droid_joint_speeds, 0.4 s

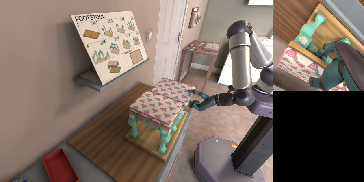R joints -13 51 56 112 72 -86 131, 487 267 227, 98 -19 10, 8 -8 -99, 50, tips 15 14 124, 24 80 125, 6 79 125, -10 41 64, -21 39 59. Torso joints 687. Base. Camera 537 942 659, 30 -78 -55, -93 -37 1

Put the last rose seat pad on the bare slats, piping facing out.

[-0.06, 0.00, 0.02, 0.04, 0.04, -0.07, 0.07, 0.48, 0.000, 0.000, 0.000, 0.000, 0.000, 0.000, 0.000, 0.000, 0.000, 0.000, 0.000, 0.003, 0.000, 0.000, 0.000, 0.000, 0.000, 0.000, 0.000]
